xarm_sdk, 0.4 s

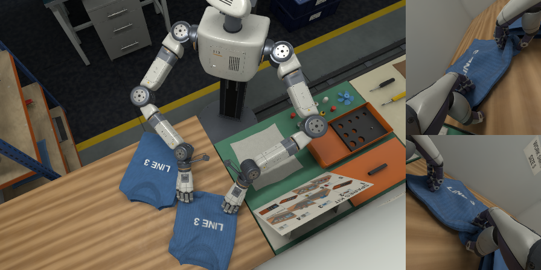R 691 -17 823, 31 10 -95, 89 31 32, 29, tips 15 25 124, 21 69 126, 4 69 126, -13 69 121, -28 71 109. L 664 170 821, 10 -4 -99, -95 29 -10, 58, tips 15 -11 125, 21 -83 125, 4 -84 125, -12 -84 122, -27 -86 110. Base. Camera 967 191 2201, -39 -16 -91, -29 95 -4
right.set_servo_cartesian([691.1, -17.4, 823.0, 161.1, 0.2, 109.0])
right.set_gripper_position(260)
right.move_thumb(14.6, 24.6, 124.5)
right.move_index(20.9, 69.0, 125.7)
right.move_middle(4.1, 68.9, 125.7)
right.move_ring(-12.8, 69.3, 121.5)
right.move_little(-27.5, 71.2, 109.0)
left.set_servo_cartesian([663.7, 169.6, 821.0, -174.1, -0.4, -107.2])
left.set_gripper_position(512)
left.move_thumb(15.1, -10.6, 124.5)
left.move_index(20.8, -83.2, 125.2)
left.move_middle(3.8, -83.8, 124.5)
left.move_ring(-12.3, -83.5, 122.0)
left.move_little(-27.2, -86.3, 109.6)
base.move(0.0, 0.0, 0.0)

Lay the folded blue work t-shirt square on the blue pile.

right.set_servo_cartesian([684.4, -19.5, 822.6, 164.6, 0.2, 109.0])
right.set_gripper_position(428)
right.move_thumb(14.7, 11.4, 124.2)
right.move_index(20.9, 76.0, 125.7)
right.move_middle(4.0, 76.1, 125.5)
right.move_ring(-12.8, 77.1, 121.5)
right.move_little(-27.6, 78.9, 109.0)
left.set_servo_cartesian([664.0, 169.8, 820.5, -174.1, -0.4, -107.2])
left.set_gripper_position(514)
left.move_thumb(15.0, -10.6, 124.5)
left.move_index(20.8, -83.2, 125.0)
left.move_middle(3.8, -83.8, 125.5)
left.move_ring(-12.3, -83.7, 122.0)
left.move_little(-27.1, -86.3, 109.6)
